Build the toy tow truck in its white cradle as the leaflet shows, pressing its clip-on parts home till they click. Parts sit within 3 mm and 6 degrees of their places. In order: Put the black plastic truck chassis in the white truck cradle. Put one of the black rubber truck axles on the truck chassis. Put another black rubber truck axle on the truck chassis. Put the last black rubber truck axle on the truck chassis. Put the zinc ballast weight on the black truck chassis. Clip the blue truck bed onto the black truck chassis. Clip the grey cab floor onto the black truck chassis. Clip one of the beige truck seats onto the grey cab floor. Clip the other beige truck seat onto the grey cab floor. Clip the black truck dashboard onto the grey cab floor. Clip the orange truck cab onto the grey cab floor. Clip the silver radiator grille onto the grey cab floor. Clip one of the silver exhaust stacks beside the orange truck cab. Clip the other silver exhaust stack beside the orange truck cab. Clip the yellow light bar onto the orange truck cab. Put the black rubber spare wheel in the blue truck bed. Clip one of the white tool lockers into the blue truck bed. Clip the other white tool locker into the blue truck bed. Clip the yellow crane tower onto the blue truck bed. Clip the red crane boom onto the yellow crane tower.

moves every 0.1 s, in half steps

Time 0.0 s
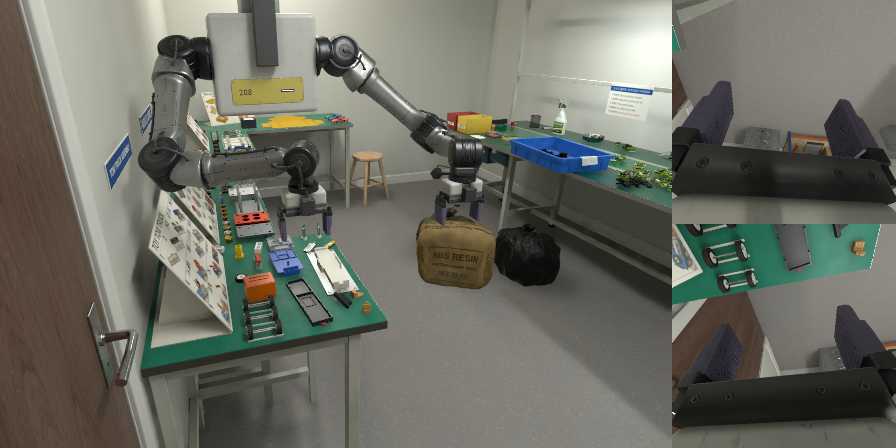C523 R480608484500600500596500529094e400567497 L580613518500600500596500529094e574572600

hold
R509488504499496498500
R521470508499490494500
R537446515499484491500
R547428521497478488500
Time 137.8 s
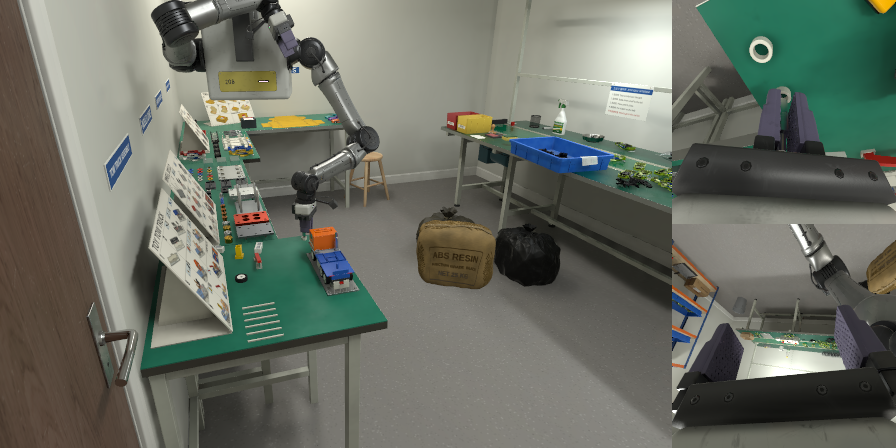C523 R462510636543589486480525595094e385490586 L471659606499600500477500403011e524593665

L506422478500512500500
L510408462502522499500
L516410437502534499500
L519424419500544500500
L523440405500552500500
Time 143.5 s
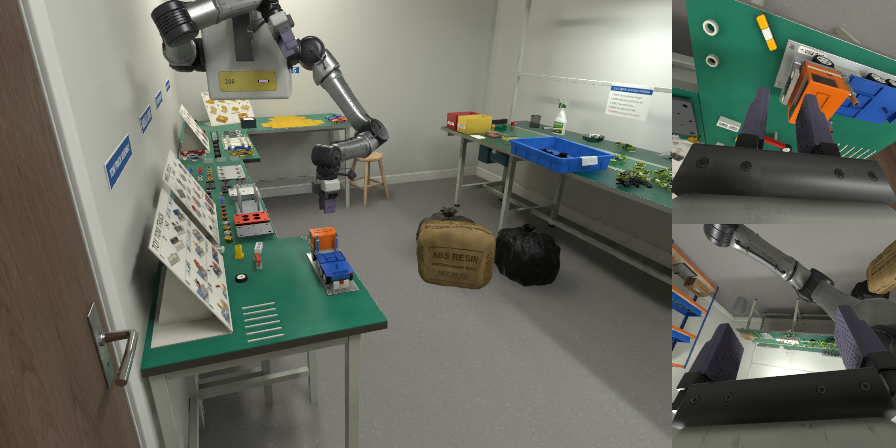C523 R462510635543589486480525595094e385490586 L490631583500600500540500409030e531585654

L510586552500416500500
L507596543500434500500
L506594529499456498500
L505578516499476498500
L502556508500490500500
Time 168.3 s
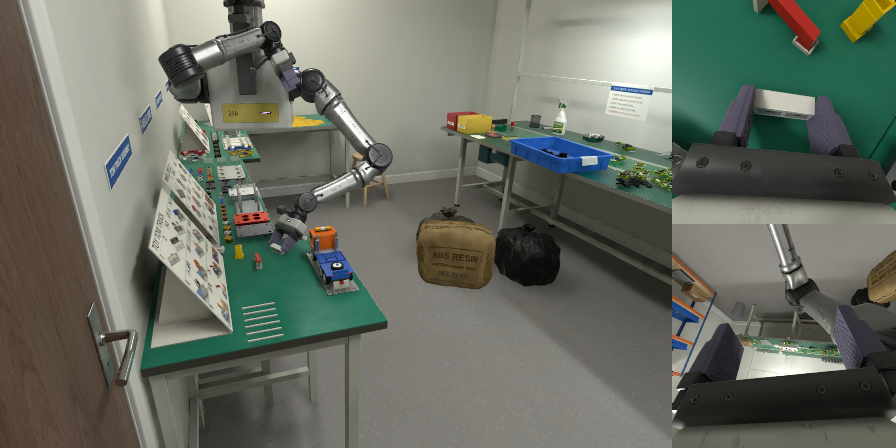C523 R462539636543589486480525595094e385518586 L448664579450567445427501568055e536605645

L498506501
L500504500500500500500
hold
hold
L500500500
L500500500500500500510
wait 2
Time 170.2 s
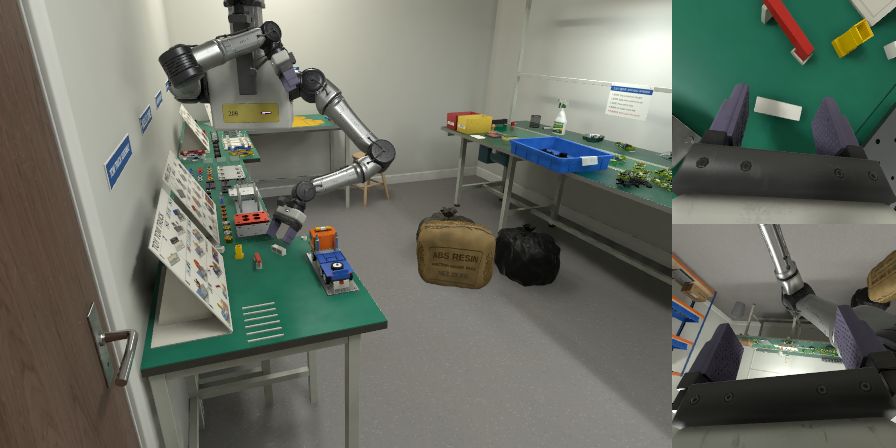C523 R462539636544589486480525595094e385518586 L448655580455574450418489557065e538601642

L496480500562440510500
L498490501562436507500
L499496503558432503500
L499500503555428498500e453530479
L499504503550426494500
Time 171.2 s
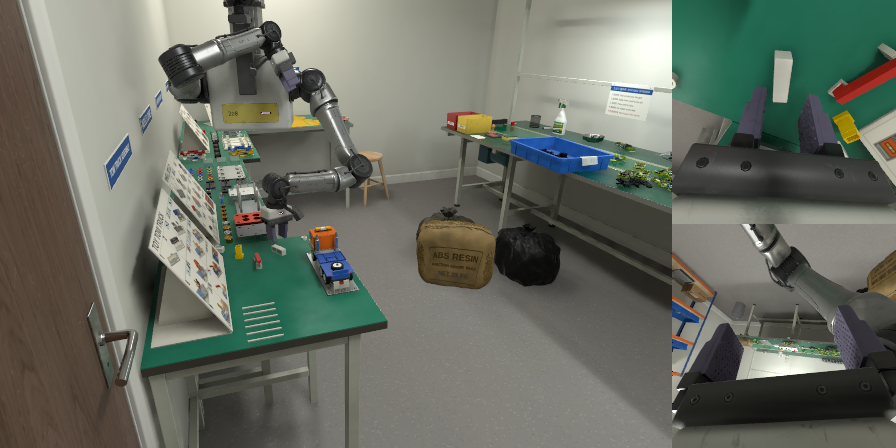C523 R462539635543589486480525595094e385518586 L447656581498600498428497430035e515612630

L501514502509480492500
hold
hold
hold
L500516500
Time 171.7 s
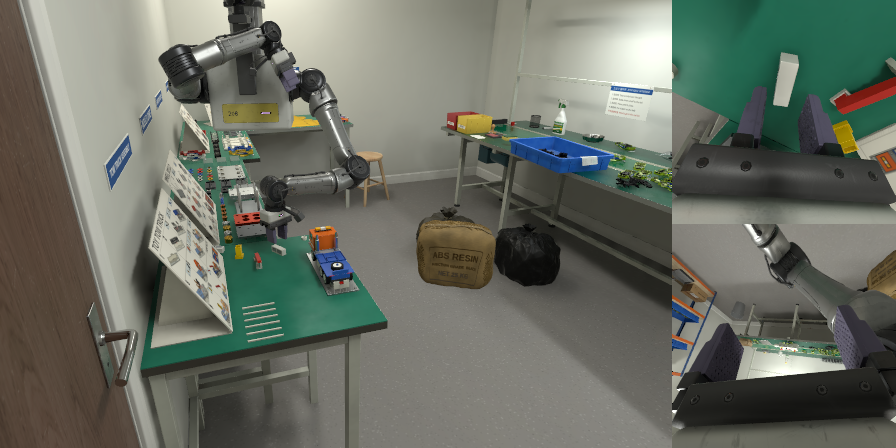C523 R462539636543589486480525595094e385518586 L447657581500600500432500426035e513613630

L502530499
L500542500
L500542500
L500532500
L500518500498498501500
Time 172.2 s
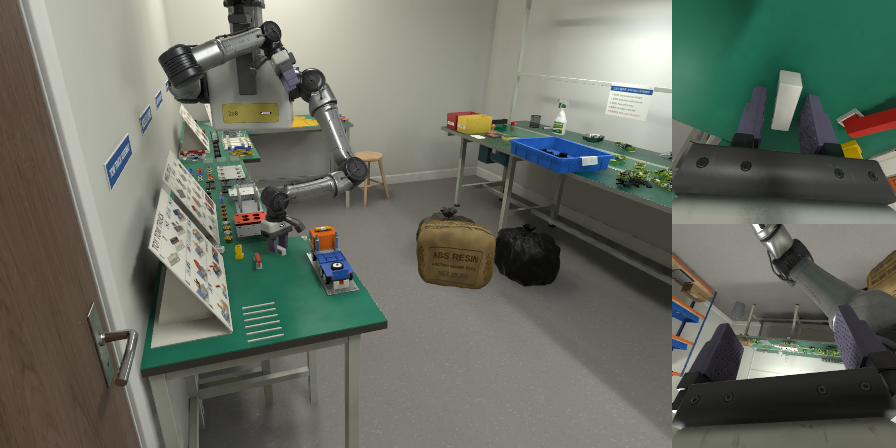C523 R462539636543589486480525595094e385518586 L448666581500600500432500426035e512615631

L500508500
hold
hold
L500500500500500500465
hold
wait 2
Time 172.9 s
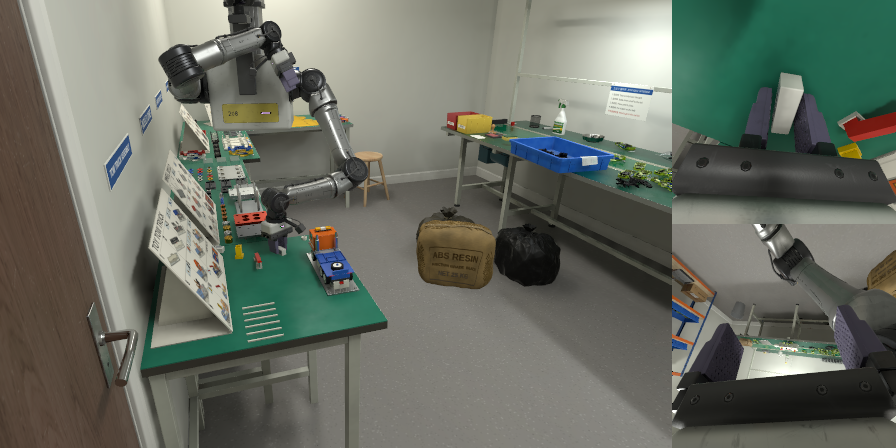C523 R462539636543589486480525595094e385518586 L448667581500600500433499426021e512615632

hold
hold
hold
L500494500
L500484500
L501464497
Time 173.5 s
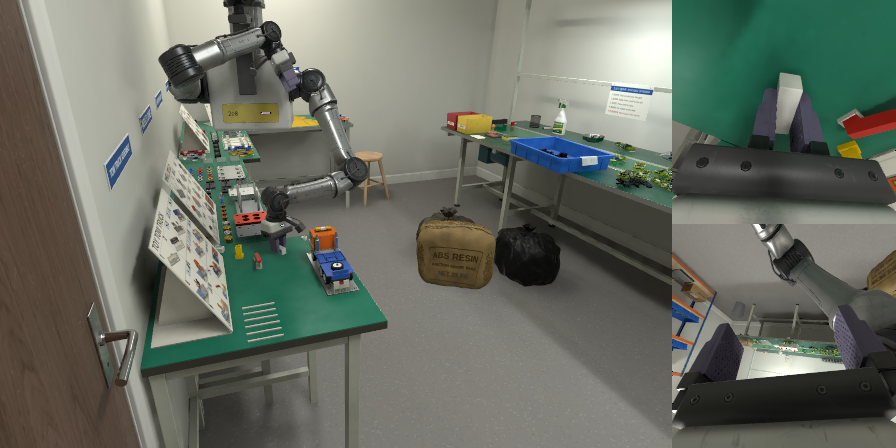C523 R462539636543589486480525595094e385518586 L448666581499600500433499426017e512615632

L502442496500502500500
L508418493500504500500
L513400487502506499500e513474476
L523394480502508499500
L529396471500512500500e529448459
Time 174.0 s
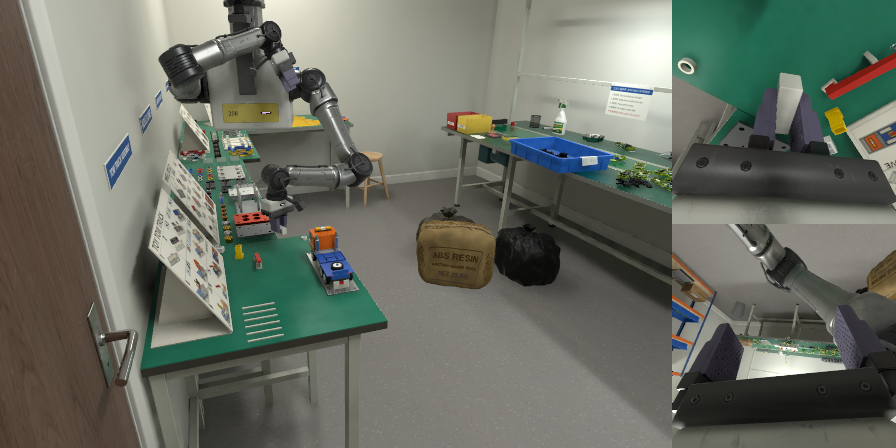C523 R462539636543589486480525595094e385518586 L450644578500600500430499429017e516609626

L544404460500516500500e545426450
L555412451502520499500e552412450
L565430441502526499500e549420464
L572448434500530500500
L579476430500530500500
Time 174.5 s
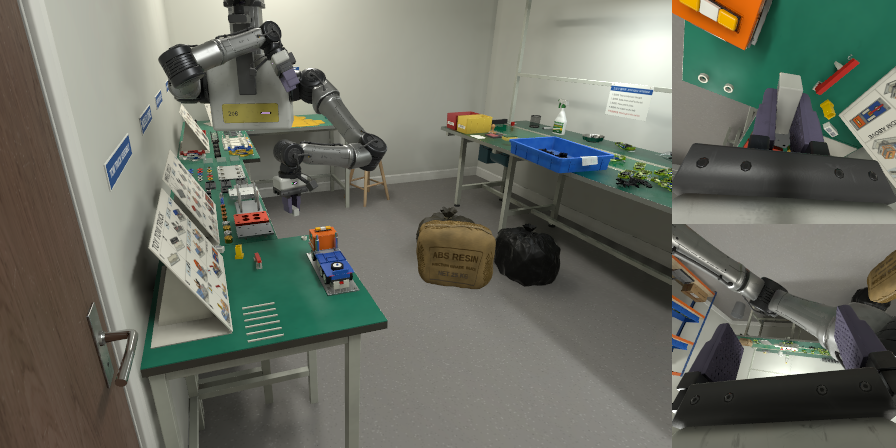C523 R462539635543589486480525595094e385518586 L463625566500600500419500442017e527590616

L582502426500530500500
L575534430500530500500
L568560439498528501500
L553582452497520499500
L538596466497514499500e480530505
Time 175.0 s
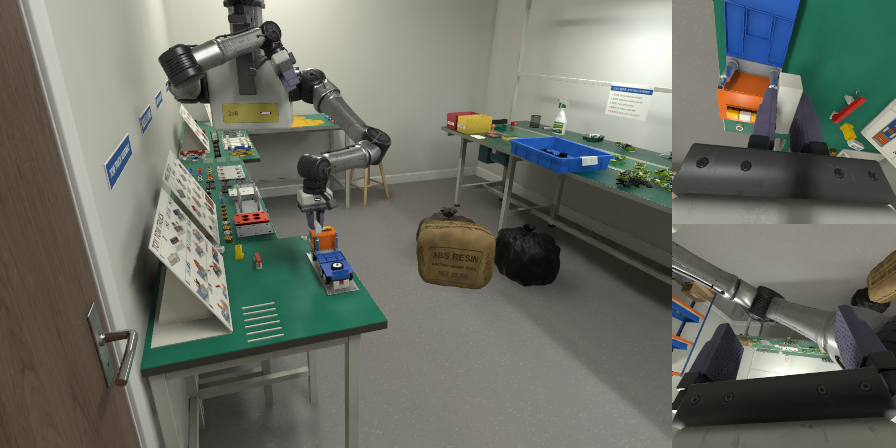C523 R462539635543589486480525595094e385518586 L482631549499600501406499465017e529586615

L521592481499510498500e475536505
L508576493
L502550499
L500530500
hold
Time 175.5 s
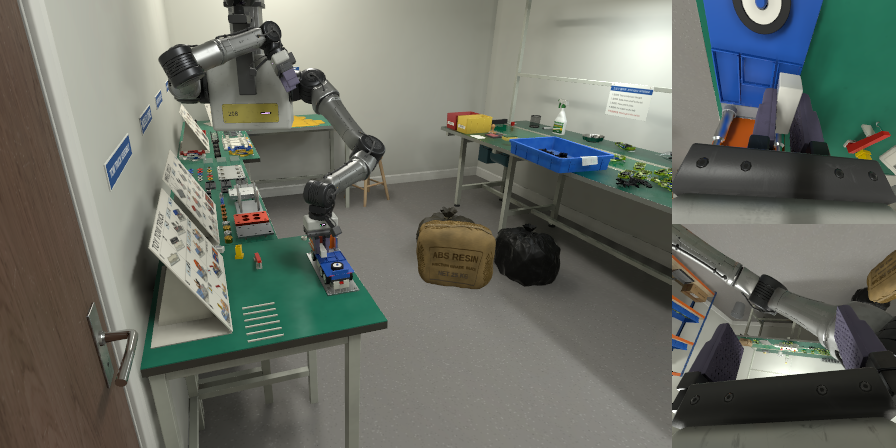C523 R462539636543589486480525595094e385518586 L486650545500600500404500471017e525592616

hold
hold
hold
L500508500
L499514503500502500500
L499518503
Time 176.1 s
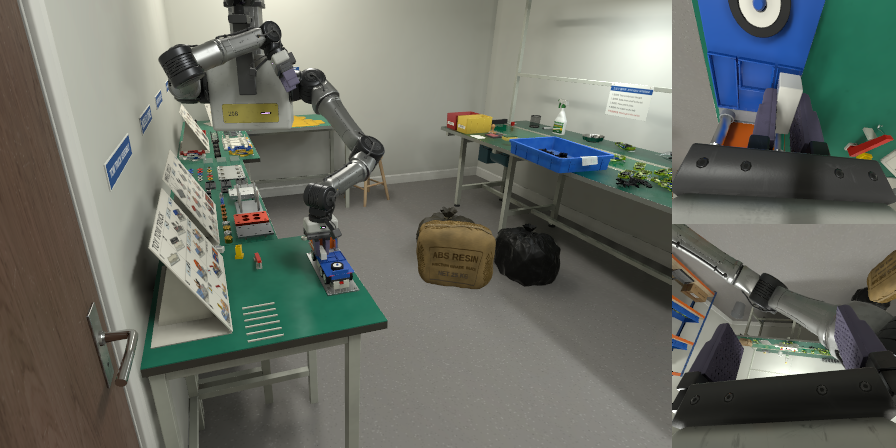C523 R462539635543589486480525595094e385518586 L486652545500600500404500471017e524593616

L501516502
L500514500
L500512500
L500514500
L500518500
hold
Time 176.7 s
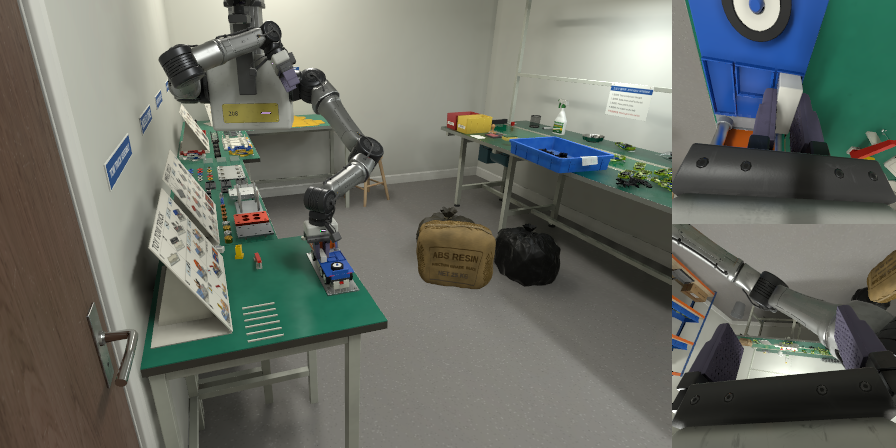C523 R462539636543589486480525595094e385518586 L486654545500600500404500471017e523593616

hold
L501520502
L501522502
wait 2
L500512500
L500502500500500500511
hold
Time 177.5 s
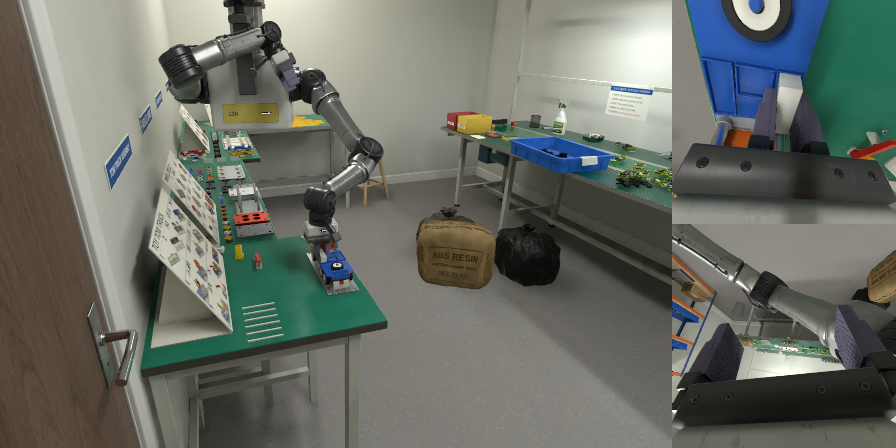C523 R462539635543589486480525595094e385518586 L486654545500600500404500471017e523594616

L500502500
hold
hold
hold
L500498500
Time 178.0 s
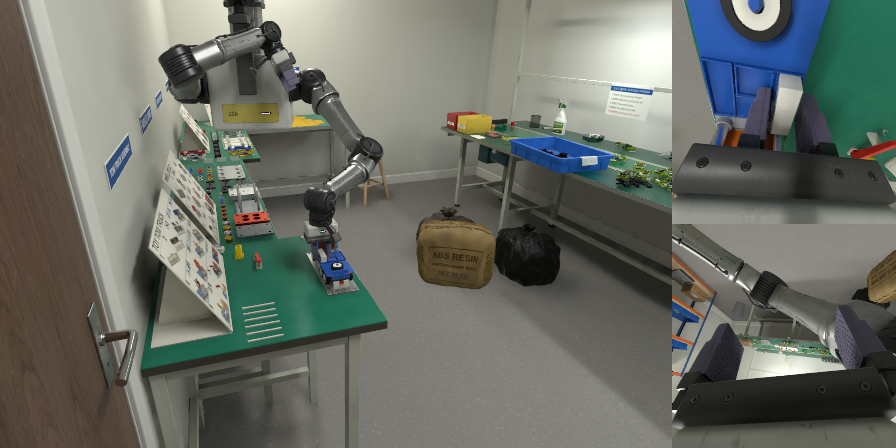C523 R462538635543589486480525595094e385518586 L486654545500600500404500471028e523594616

L500492500
L500482500
L500464500
L497448502500498500510
L479432508500492500500
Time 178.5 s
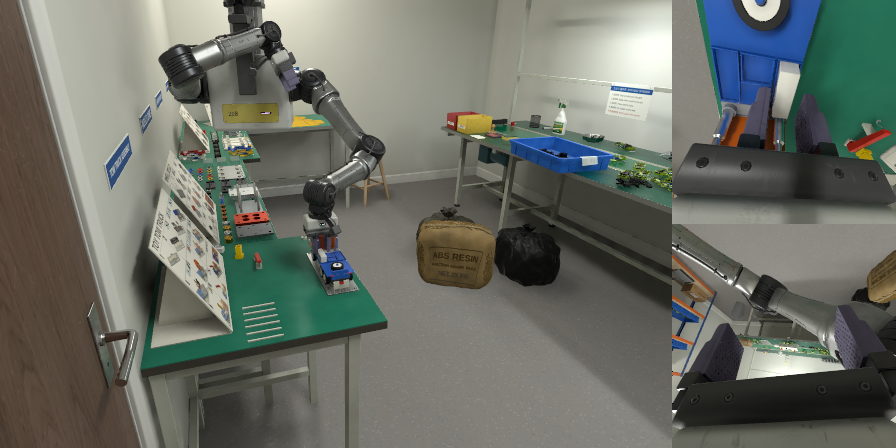C523 R462538636543589486480525595094e385518586 L486647545500600500404500471028e526591616

L458424516500486500500
L435430524500478500500
L419446532501470502500
L408462536501466502500
L402472539502464499500
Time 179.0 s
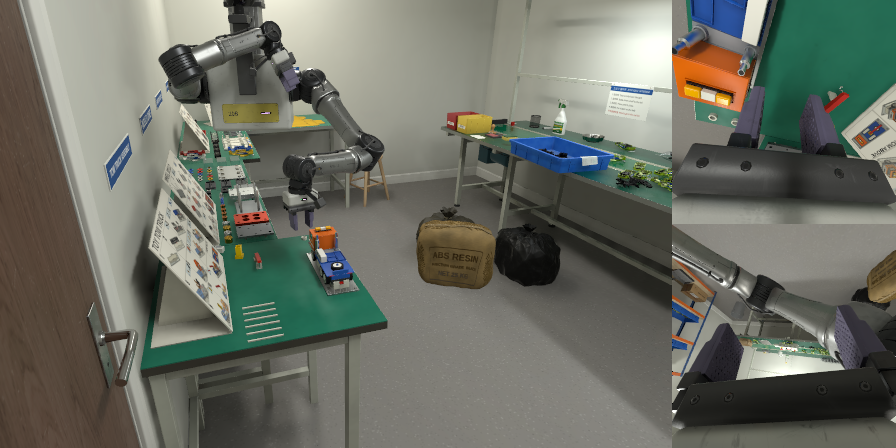C523 R462539635543589486480525595094e385518586 L472632551500600499411499454038e523591614

L402480539502464499500
L402486539500464500500
L401492540501464502500e447514481
L400496539500464500500e448504475
L400500539500464500500e448496471
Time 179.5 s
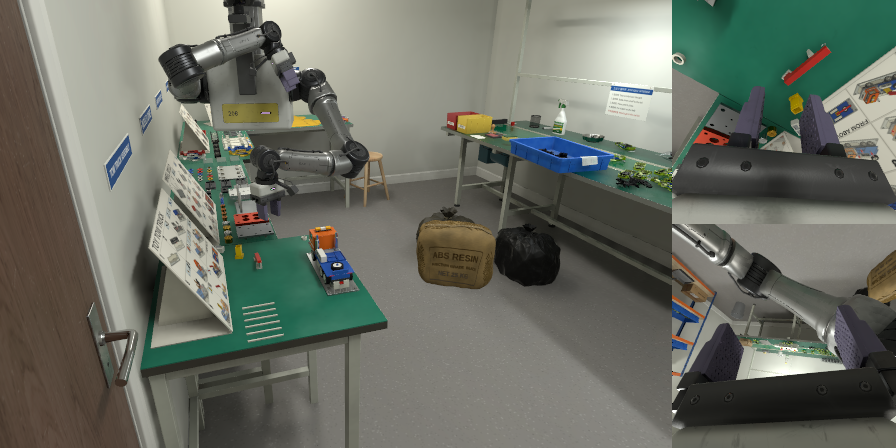C523 R462539636543589486480525595094e385518586 L443628563500600500434500425038e509595609

L402506539500464500500e442502476
L402510539501462502500e438500478
L401514540501462502500e430508484
L401520538500464500500
L404528538500466500500
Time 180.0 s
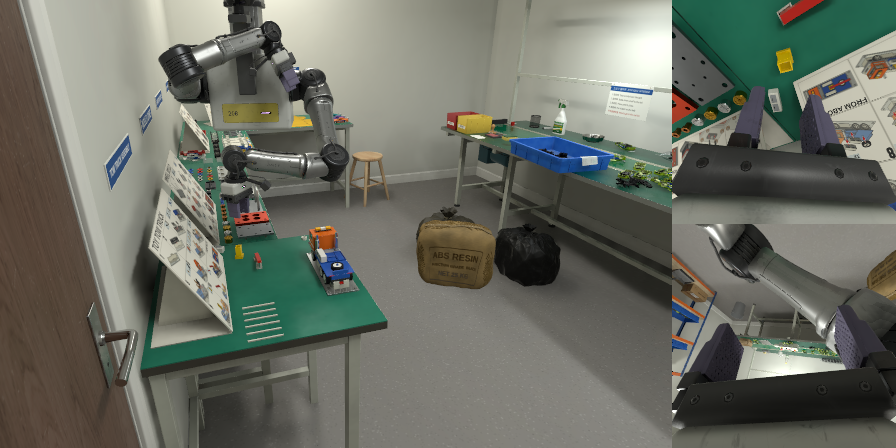C523 R462539635543589486480525595094e385518586 L417631573500600500462500407038e492597604

L405534540500466500500
L410542537500466500500
L421552531500470500500
L436560526500476500500
L461556516500486500500
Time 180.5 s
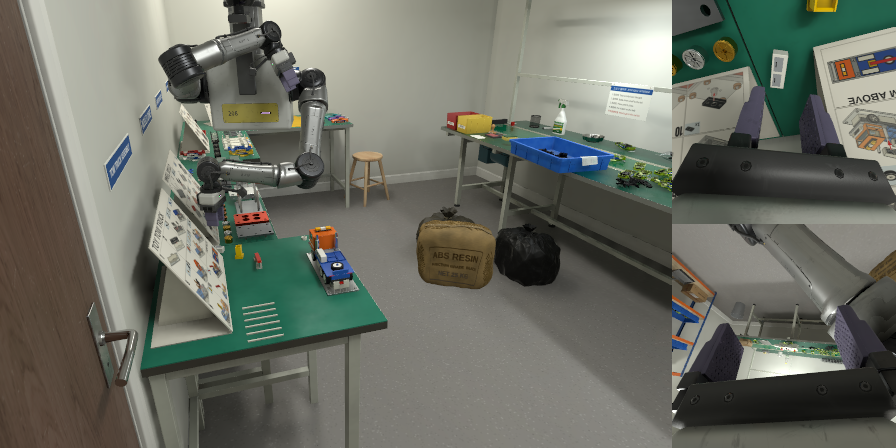C523 R462539636543589486480525595094e385518586 L397641582501600500487500401038e472605609

L480544510499494503500
L495524503499498503500
hold
hold
hold
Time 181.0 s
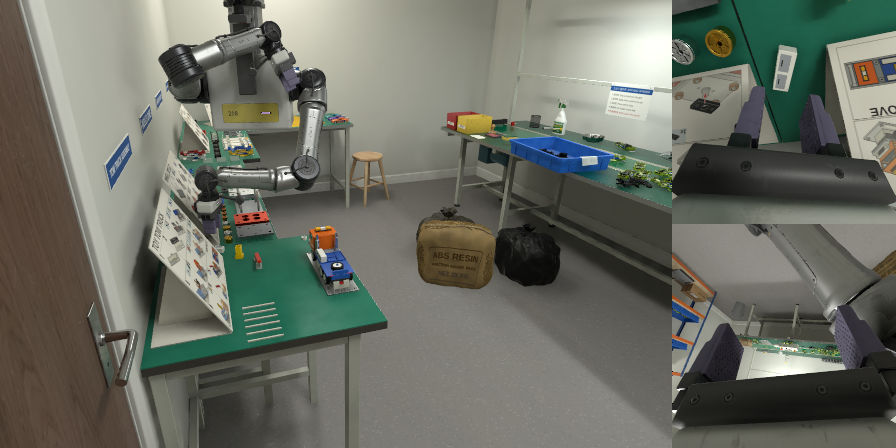C523 R462539635543589486480525595094e385518586 L393649583500600500492500400038e470607612

L500516500
L500534500
L498552501501500497500
L498560501
L500562500
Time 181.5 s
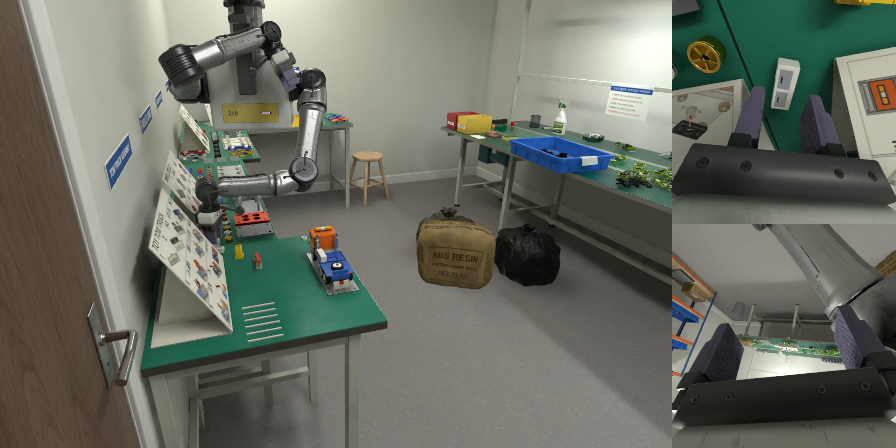C523 R462539635543589486480525595094e385518586 L393660583501600500492500400038e468609614

L500556500
L500538500
L500522500498500501462
L502510499
L502504499
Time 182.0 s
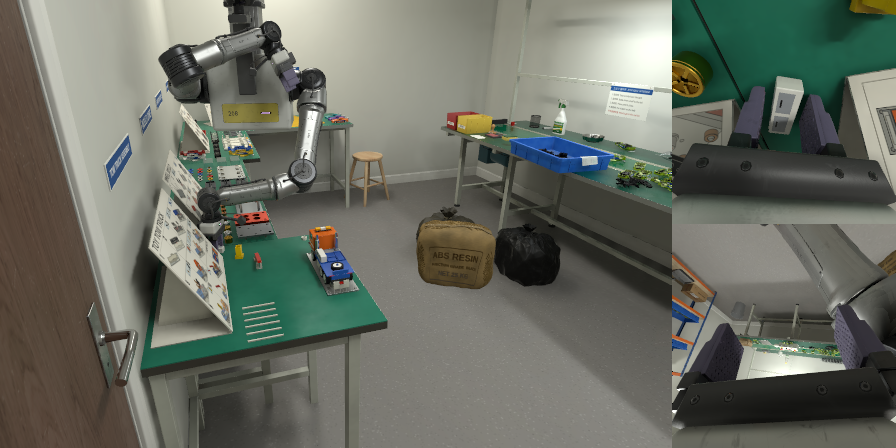C523 R462539636543589486480525595094e385518586 L393668583501600500492500400035e467612616

hold
hold
hold
hold
L500494500
L500484500
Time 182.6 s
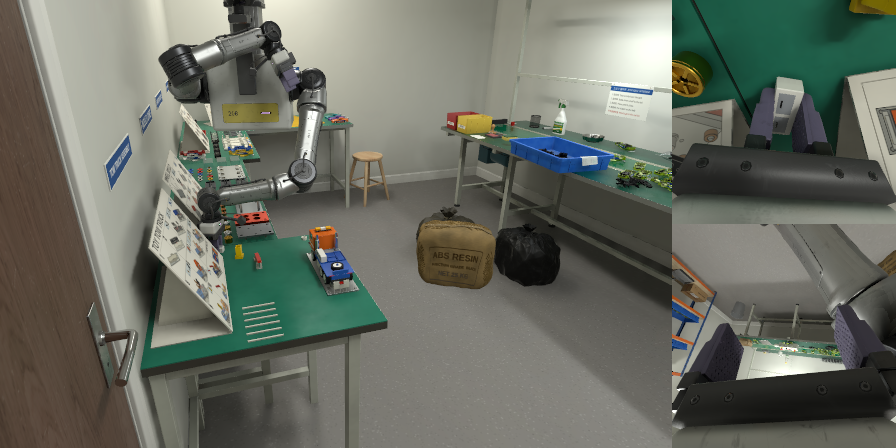C523 R462539636543589486480525595094e385518586 L393667583501600500492500400021e467611616

L504468500
L512452500500504500500
L535438500500516500500
L563432500502526499500
L589444501502536499500
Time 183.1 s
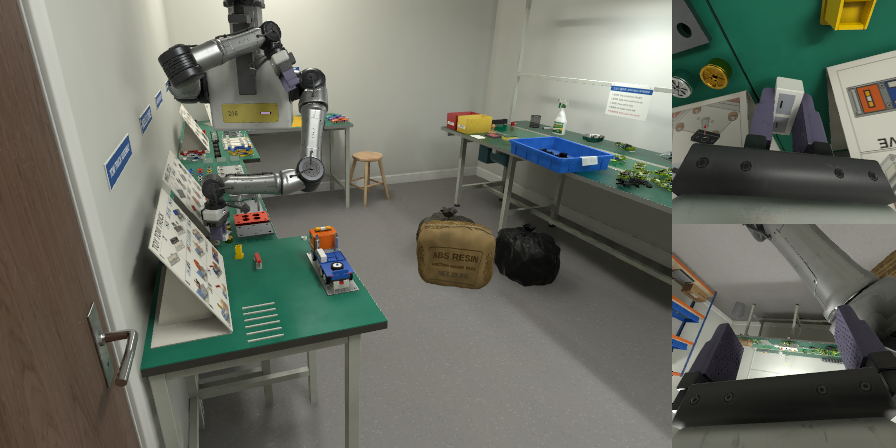C523 R462539636543589486480525595094e385518586 L400654584500600499482499402021e476609613

L603460501502542499500
L610478505502544499500
L611492504502546499500
L613508503502546499500
L609520503501544502500
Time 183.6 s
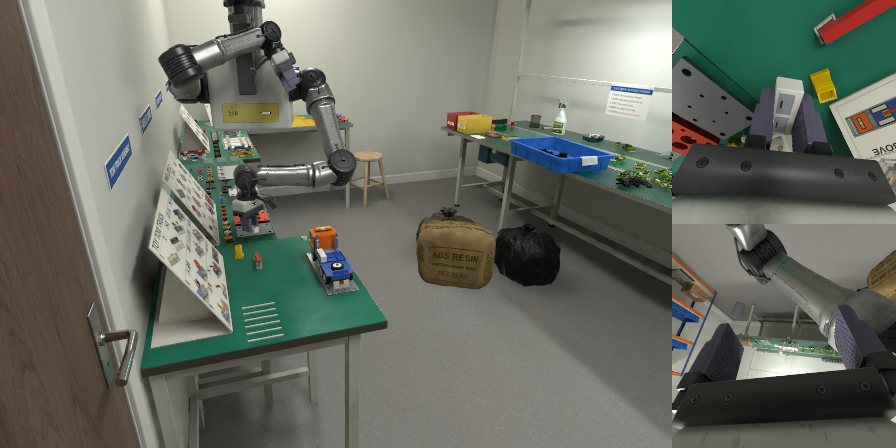C523 R462539635544589486480525595094e385518586 L428649584501600500445500416021e504602613

L602538502501542502500
L587554502500536500500
L559562502500524500500
L533558501500514500500
L513542502
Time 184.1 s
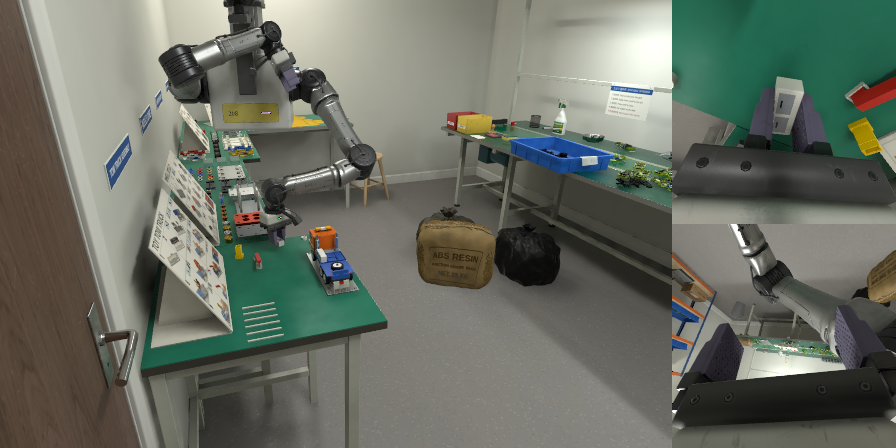C523 R462539636544589486480525595094e385518586 L447660584500600500425500434021e519600620

L503524501
hold
hold
hold
L499502498
L499506498
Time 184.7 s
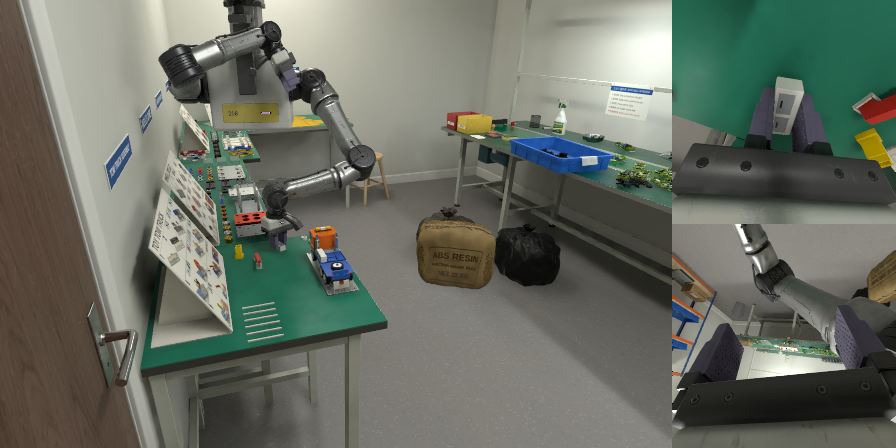C523 R462539636543589486480525595094e385518586 L448665584500600500424500435021e519601620

L500510500
L500510500
L500508500
L500506500
hold
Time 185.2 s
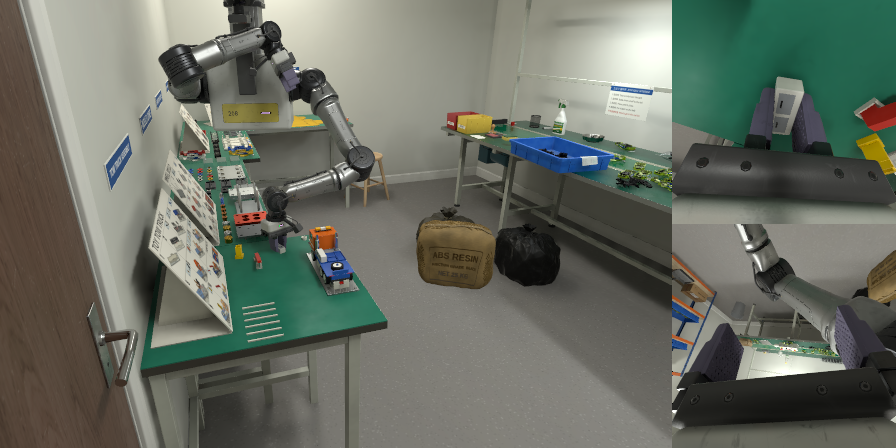C523 R462539635543589486480525595094e385518586 L447667584500600500424500435021e518602620

hold
hold
hold
L499500498500500500510
hold
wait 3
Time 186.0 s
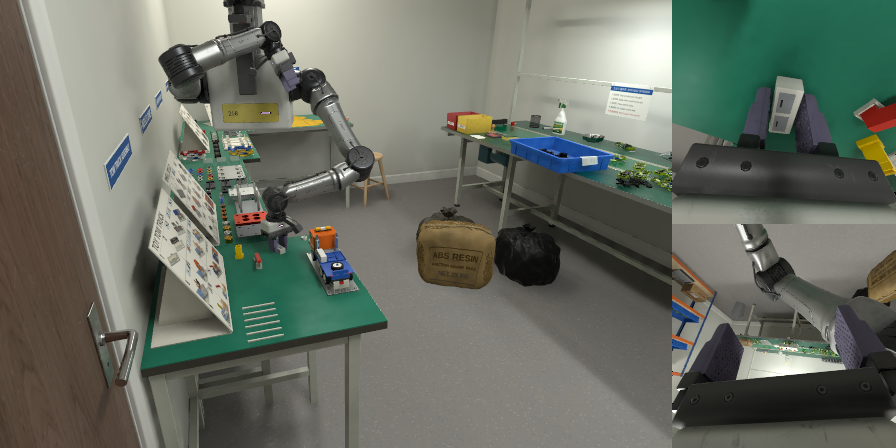C523 R462539636543589486480525595094e385518586 L447667584500600500424500435031e518602620

hold
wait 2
L500492500
L500484500498502501500
L500470500497508502500
L500460500492520507540
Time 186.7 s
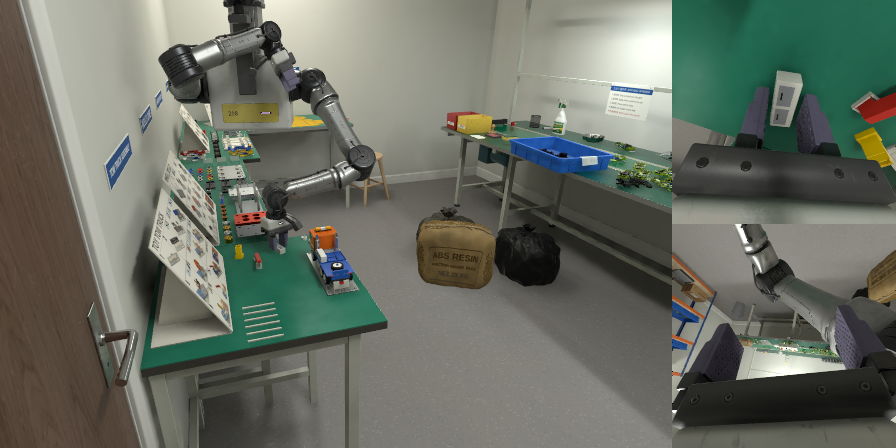C523 R462539636543589486480525595094e385518586 L447664584499600499423499437031e519601620

L499464498483542515540
L499476498475564520540
L500486500466574518540
L500488500463574515540
L499490498459572513500
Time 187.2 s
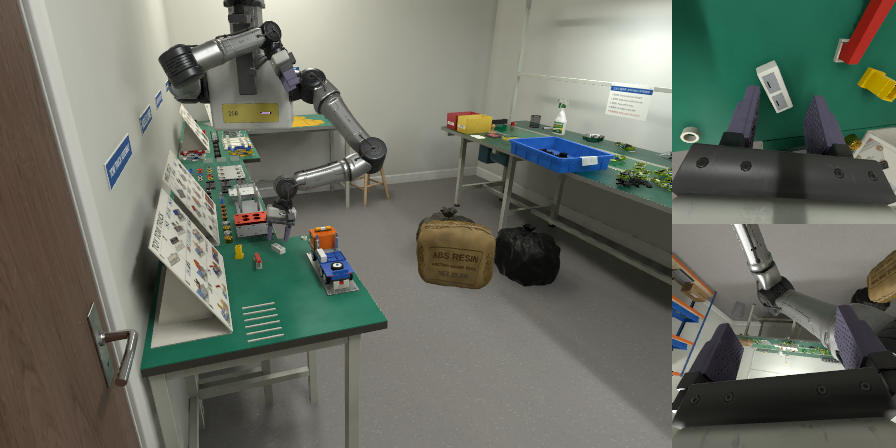C523 R462539636544589486480525595094e385518586 L447658584482597483404479481046e530595623

L499490498455572510500
L498492501451570508500
L498494501447566506500
L500494500447560501500
L500494500448554498500
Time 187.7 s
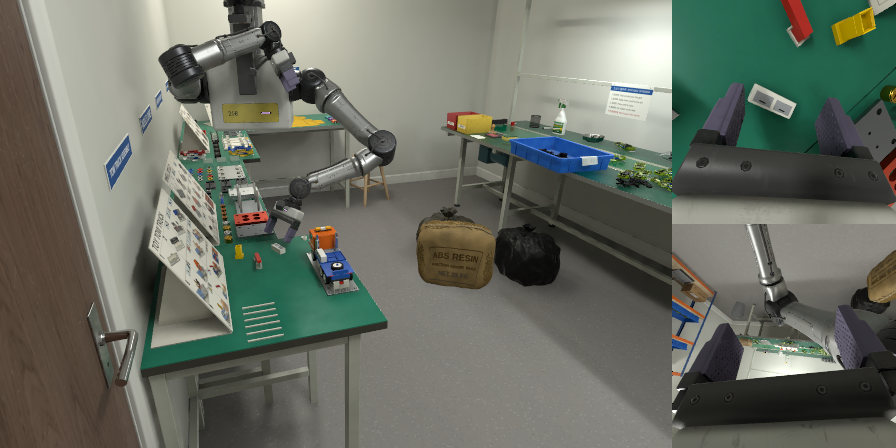C523 R462539636543589486480525595094e385518586 L447656584457582463416480551072e539590629

L500496500457544498500
L501500502468530498500
L500500500483514499500
hold
hold
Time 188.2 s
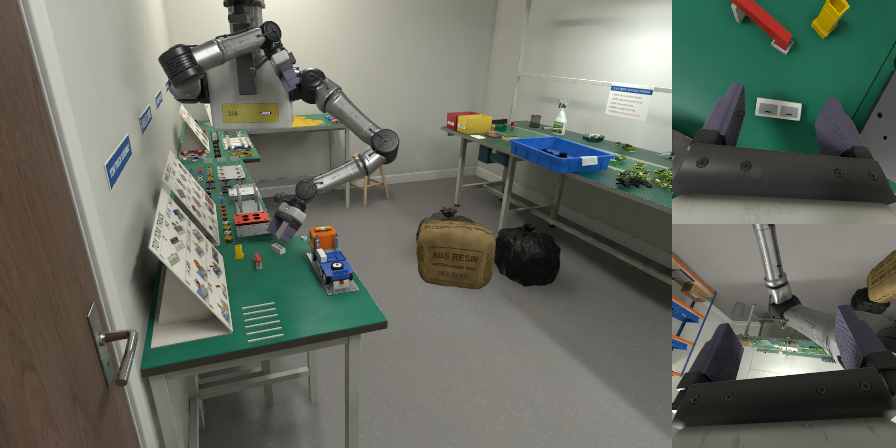C523 R462539636543589486480525595094e385518586 L447655584447571454435500576072e541590632

hold
hold
L500514500
L499528498
L499540498
L500542500
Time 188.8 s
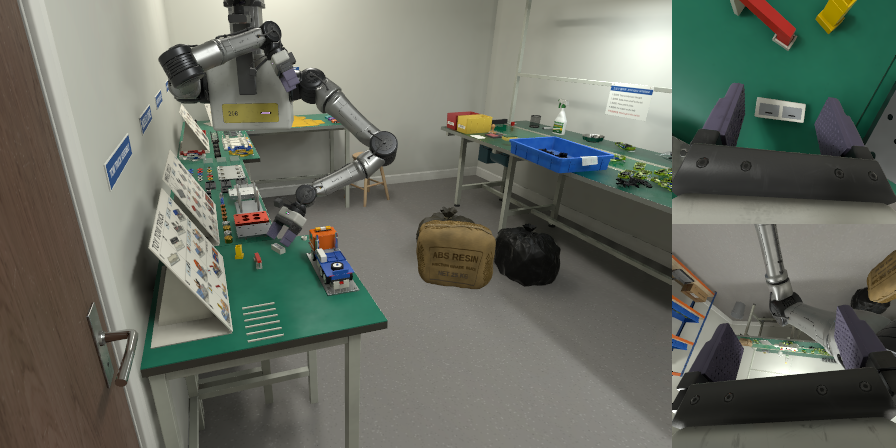C523 R462539636543589486480525595094e385518586 L447660583447571454434500575072e540592632

L501534502
L500520500500500500460
L499508498499500503460
L499502498500500500460
L501500502500500500460
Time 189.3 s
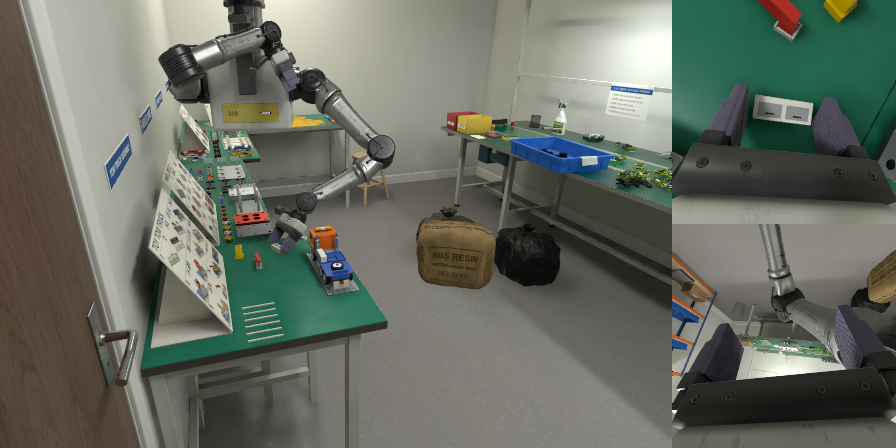C523 R462539635543589486480525595094e385518586 L447665583446570454434499575066e538595633

L500498500500500500460
L500500500500500500490
L500500500500500500490
L500494500500500500490
L500484500
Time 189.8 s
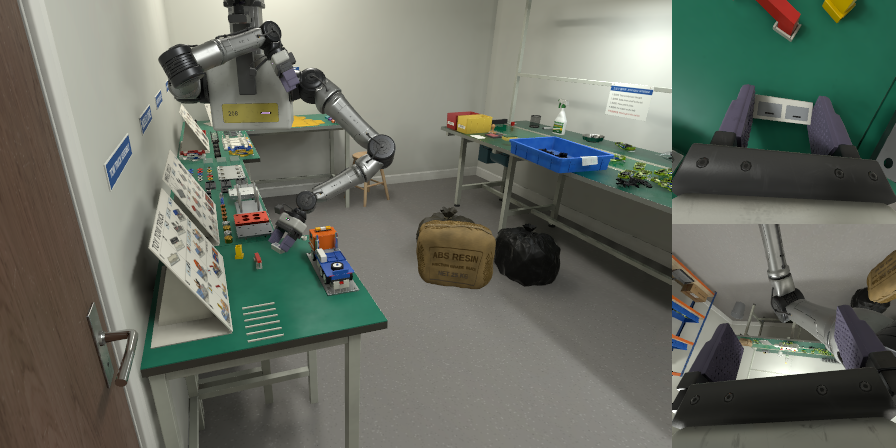C523 R462539636543589486480525595094e385518586 L447665583446570454434499575055e538595633

L500466500505494504500
L502448499513484511500
L503442501531462521500
L503444501547440532500
L501458502555430537500
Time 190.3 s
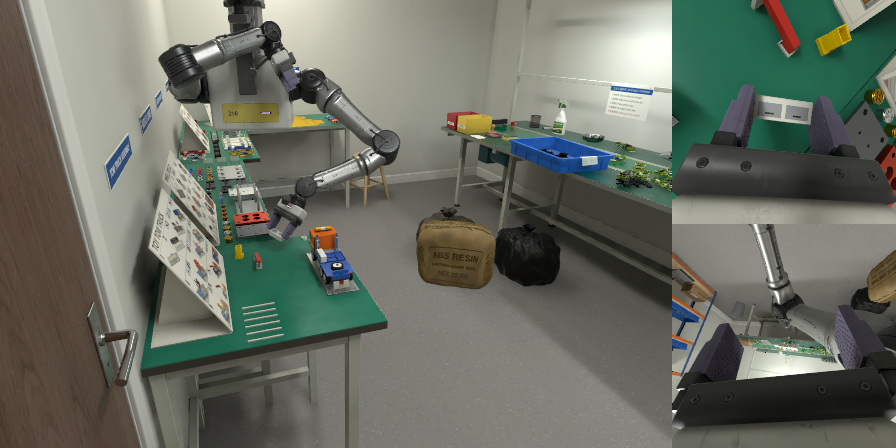C523 R462539635544589486480525595094e385518586 L447652583448572455419475553055e542591634

L501472502556428539500
L501482502553426538500
L501486502552424537500
L502490503552424537500
L501494502551424535500
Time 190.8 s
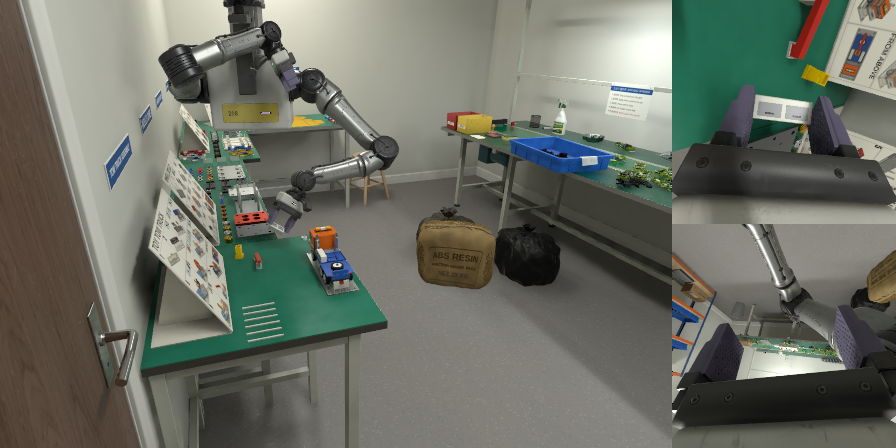C523 R462539636543589486480525595094e385518586 L448647584452578458429438466055e541598641

L501500502551424535500
L501502502551422535500
L503506501550420533500
L501510502549420531500e468546536
L501516502546418531500e462548539
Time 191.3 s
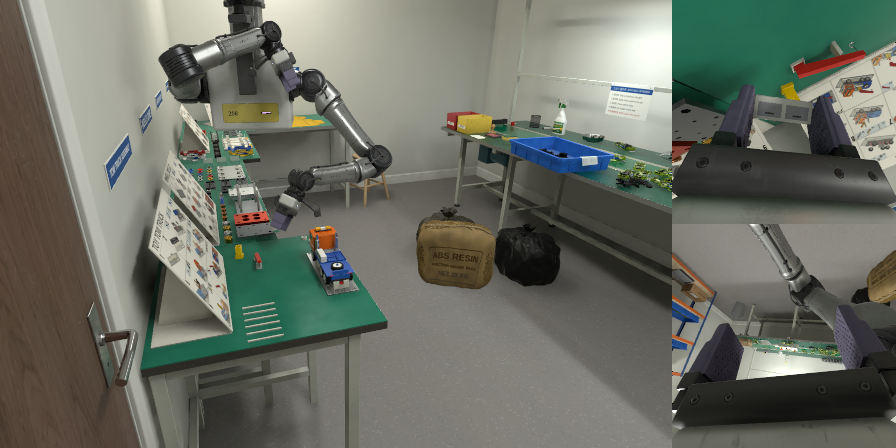C523 R462538635543589486480525595094e385518586 L448648584457582463494456410055e535608649

L502522503546418531500e461548537
L504532502545418529500e458546539
L503540501542420528500e454546539
L501550502534434522500
L499558503523454514500
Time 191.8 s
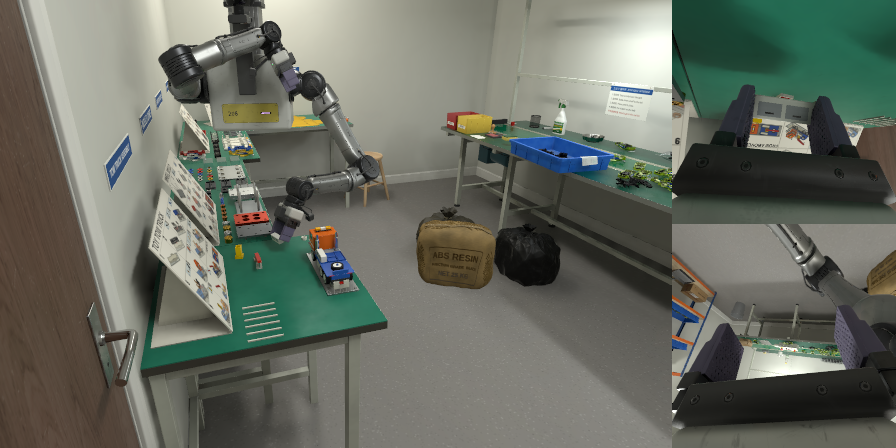C523 R462539636543589486480525595094e385518586 L449659585461586466561496421055e524620659

L500544500511476507500
L502524499
L502508499
hold
hold
L499504503502500499500
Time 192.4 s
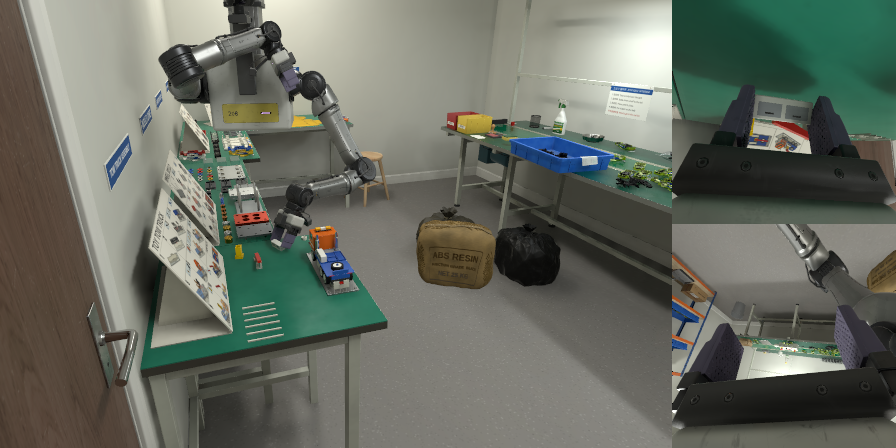C523 R462539636543589486480525595094e385518586 L449664585462586466566500425055e521622661

L501508502503500498500
L500510500
L500510500
L500510500
hold
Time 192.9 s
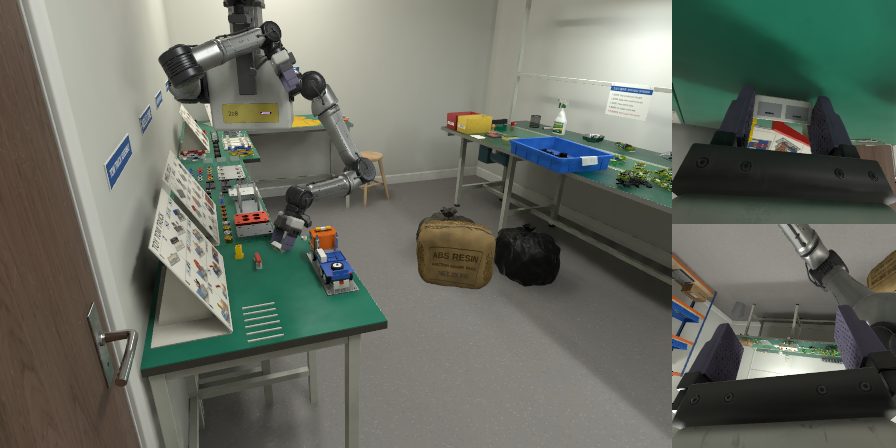C523 R462539636543589486480525595094e385518586 L449666585463587468566500425055e520622661

L500504500
L500502500502500499500
hold
hold
L500502500500500500510
hold
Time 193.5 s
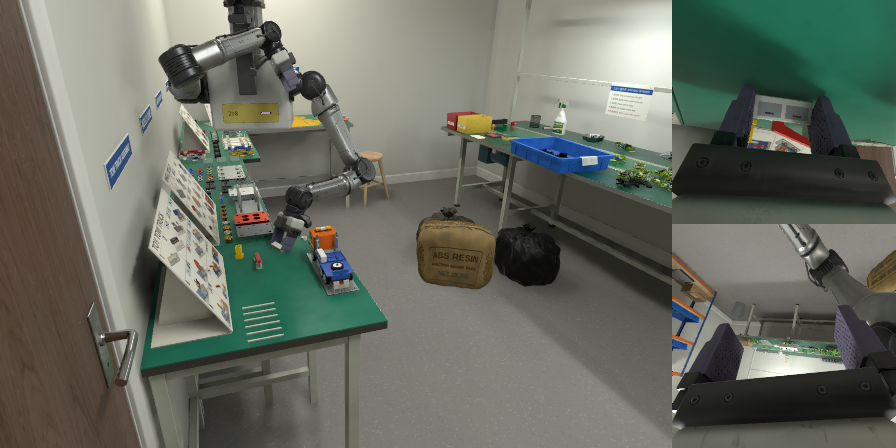C523 R462539636543589486480525595094e385518586 L449666585463587468566500425055e520622661

hold
hold
hold
hold
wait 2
L500492500
